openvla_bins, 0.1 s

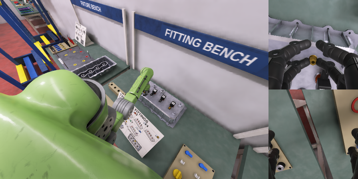R 461 612 337, 0 60 80, -45 -71 54, 126, tips 18 -74 147, 18 74 147, -18 74 147, -18 -74 147. L 87 32 840, -1 59 80, -81 -48 35, 7, tips 18 11 147, 18 -11 147, -18 -12 147, -18 12 147. Base. Head 38 53. Camera 805, 0 -60 -80

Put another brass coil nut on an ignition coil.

128 128 128 128 128 128 255 128 128 128 128 128 128 128 128 128 128 128 128 145 135 121 127 132 133 13 128 128 128 128 128 128 128 129 128 128 128 128 128 128 128 128 128
